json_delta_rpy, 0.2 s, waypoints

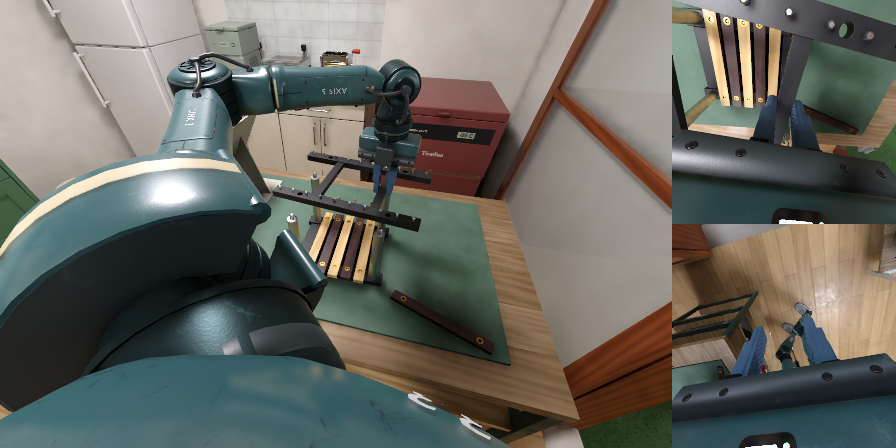R 388 -391 322, 0 1 -100, -73 -68 0, 46. L 422 418 230, 0 -1 -100, 58 -81 1, 18. Base. Head 57 43. Camera 74 70 568, 40 62 -68, 84 -54 0

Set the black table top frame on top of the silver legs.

{"right": {"position": {"x": -0.1, "y": -0.3, "z": -0.1}}, "left": {"position": {"x": -15.6, "y": 8.8, "z": 1.0}, "rotation": {"roll": 0.3, "pitch": 0.4, "yaw": 7.0}, "grip": 0.00}, "base": {"forward": -0.1, "left": 0.1, "turn_left": 0.0}, "head": {"pan": -0.1, "tilt": 0.0}}
